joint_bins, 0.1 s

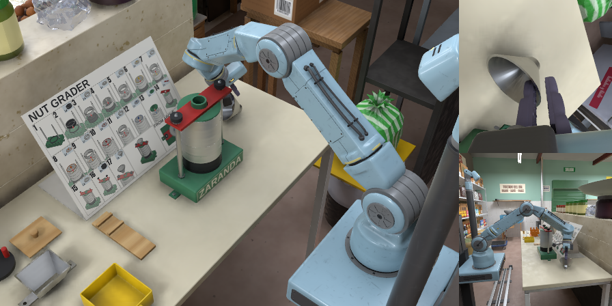R joints 5 50 -4 75 -48 78 9, 642 -152 70, -19 -43 -88, -37 -80 47, 12. Torso joints 503. Base. Camera -159 844 1091, 45 -55 -70, -78 -63 0

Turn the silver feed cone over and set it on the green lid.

128 128 128 128 128 128 128 29 128 128 128 128
